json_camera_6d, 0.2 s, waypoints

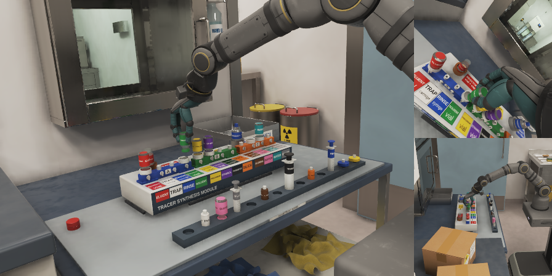R -56 -1 886, 7 97 24, -63 -14 76, 17, tips 13 23 104, 20 52 105, 5 52 106. Base. Camera 1145, -7 -97 -25
{"arm": {"position": [-0.056, -0.001, 0.886], "rotation": [-0.775, 0.202, -0.599, -0.628, -0.145, 0.765], "gripper": 0.017, "thumb": [0.013, 0.023, 0.104], "index": [0.020, 0.052, 0.105], "middle": [0.005, 0.052, 0.106]}, "base": [0.000, 0.000, 0.000]}

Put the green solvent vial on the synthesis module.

{"arm": {"position": [-0.062, 0.008, 0.891], "rotation": [-0.786, 0.200, -0.585, -0.614, -0.148, 0.775], "gripper": 0.002, "thumb": [0.014, 0.040, 0.099], "index": [0.019, 0.044, 0.103], "middle": [0.005, 0.044, 0.103]}, "base": [0.000, 0.000, 0.000]}
